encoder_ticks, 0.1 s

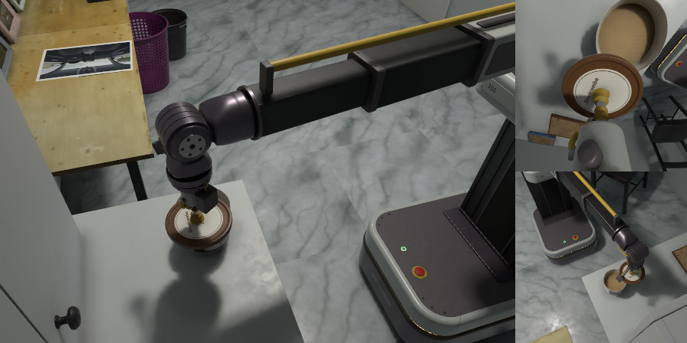R joints -10 91 204 182 0 -90 -117, 904 149 144, 0 0 -100, -80 -60 0, 0. Torso joints 577. Camera 935 620 709, -20 -69 -70, -96 29 0
1936,3079,204,182,2049,1019,719,0,577

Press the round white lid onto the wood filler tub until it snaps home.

1969,3085,196,174,2048,1013,685,0,577
